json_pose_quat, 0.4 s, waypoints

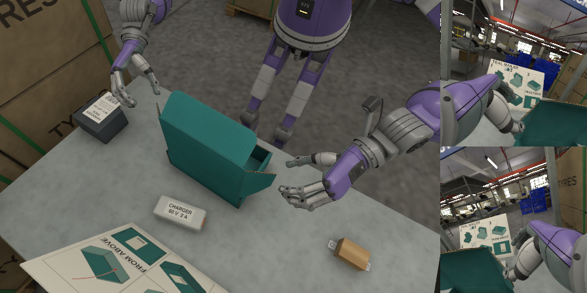R 589 -187 246, 27 76 -60, 96 -22 15, 52, tips 15 13 124, 21 80 126, 4 80 125, -12 81 121. L 587 210 246, 27 -76 -59, -96 -23 -15, 52, tips 15 -13 124, 21 -80 125, 4 -81 125, -12 -81 122. Base. Camera 836 194 702, -43 -27 -86, -55 83 2
{"right": {"position": [0.589, -0.187, 0.246], "rotation": [0.224, -0.677, -0.583, -0.390], "gripper": 0.052, "thumb": [0.015, 0.013, 0.124], "index": [0.021, 0.080, 0.126], "middle": [0.004, 0.080, 0.125], "ring": [-0.012, 0.081, 0.121]}, "left": {"position": [0.587, 0.210, 0.246], "rotation": [0.223, 0.679, -0.580, 0.392], "gripper": 0.052, "thumb": [0.015, -0.013, 0.124], "index": [0.021, -0.080, 0.125], "middle": [0.004, -0.081, 0.125], "ring": [-0.012, -0.081, 0.122]}, "base": [0.000, 0.000, 0.000]}

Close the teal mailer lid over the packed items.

{"right": {"position": [0.610, -0.183, 0.249], "rotation": [0.206, -0.597, -0.677, -0.378], "index": [0.021, 0.081, 0.126]}, "left": {"position": [0.607, 0.207, 0.250], "rotation": [0.202, 0.596, -0.677, 0.381], "thumb": [0.015, -0.014, 0.124], "index": [0.021, -0.081, 0.125], "ring": [-0.012, -0.082, 0.121]}}
